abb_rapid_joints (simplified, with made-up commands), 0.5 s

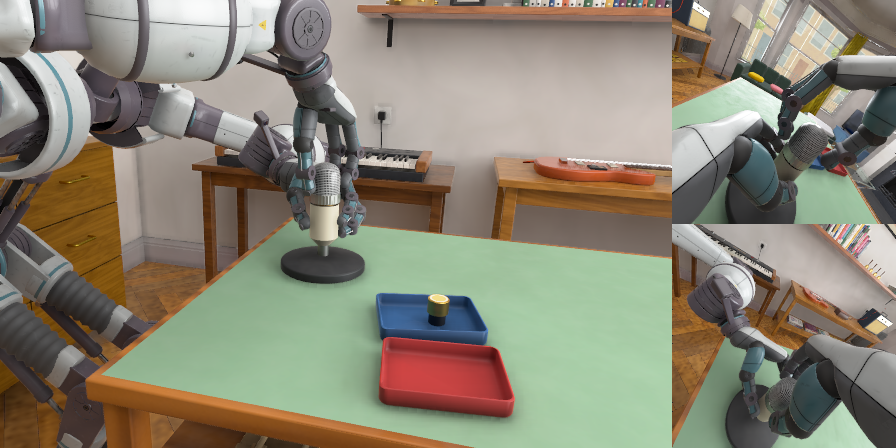R joints -19 115 67 117 116 -56 -17, 647 -207 151, 0 0 -100, 45 90 -1, 55, tips 21 20 153, 30 96 155, 6 96 155. L joints 104 30 -78 129 15 -63 137, 648 -202 81, 15 -88 -44, -99 -17 -1, 39, tips 23 -29 153, 31 -88 155, 7 -89 154. Torso joints 268. Camera 780 -1011 323, -13 95 -29, 99 15 3
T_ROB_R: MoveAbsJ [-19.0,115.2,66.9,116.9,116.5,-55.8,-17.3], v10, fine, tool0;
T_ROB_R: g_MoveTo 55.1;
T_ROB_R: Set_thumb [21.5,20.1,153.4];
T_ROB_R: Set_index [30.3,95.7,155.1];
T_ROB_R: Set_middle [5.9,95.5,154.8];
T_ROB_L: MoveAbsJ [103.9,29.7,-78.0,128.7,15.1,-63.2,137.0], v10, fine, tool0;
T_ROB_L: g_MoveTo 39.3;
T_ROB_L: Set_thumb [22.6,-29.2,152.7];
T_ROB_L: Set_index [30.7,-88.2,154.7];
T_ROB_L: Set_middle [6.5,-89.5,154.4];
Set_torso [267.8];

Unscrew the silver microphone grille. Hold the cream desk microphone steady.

T_ROB_R: MoveAbsJ [-9.9,116.7,59.5,127.6,84.6,-58.1,45.5], v100, fine, tool0;
T_ROB_R: g_MoveTo 55.5;
T_ROB_R: Set_thumb [21.2,20.3,153.4];
T_ROB_R: Set_index [29.6,96.3,155.1];
T_ROB_R: Set_middle [5.9,95.6,154.7];
T_ROB_L: MoveAbsJ [103.6,29.8,-78.2,128.6,15.1,-63.2,137.1], v10, fine, tool0;
T_ROB_L: g_MoveTo 24.3;
T_ROB_L: Set_thumb [20.8,-64.2,140.7];
T_ROB_L: Set_index [29.2,-61.3,146.7];
T_ROB_L: Set_middle [5.8,-73.8,150.1];
